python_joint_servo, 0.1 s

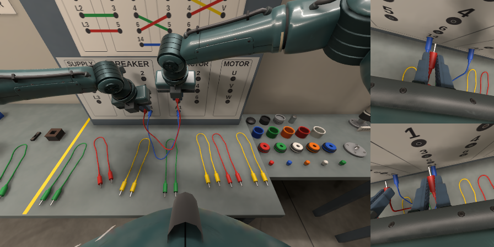R joints 114 5 -114 85 86 -65 81, 556 28 194, 50 1 -87, 0 -100 -1, 12. L joints 98 44 -104 105 70 -58 71, 556 151 142, 50 -17 -85, -1 -98 19, 12. Torso joints 360. Base. Head 0 44. Camera 111 0 492, 72 0 -69, 0 -100 0
right.servo_j([1.991, 0.093, -1.986, 1.478, 1.500, -1.132, 1.421])
right.gripper.move(0.012)
left.servo_j([1.719, 0.776, -1.813, 1.833, 1.214, -1.008, 1.239])
left.gripper.move(0.012)
torso.move(0.360)
base.move(0.000, 0.000, 0.000)
head.move(0.000, 0.767)

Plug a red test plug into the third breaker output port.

right.servo_j([1.980, 0.087, -1.986, 1.449, 1.502, -1.131, 1.404])
right.gripper.move(0.000)
left.servo_j([1.715, 0.761, -1.809, 1.805, 1.222, -1.006, 1.229])
left.gripper.move(0.000)
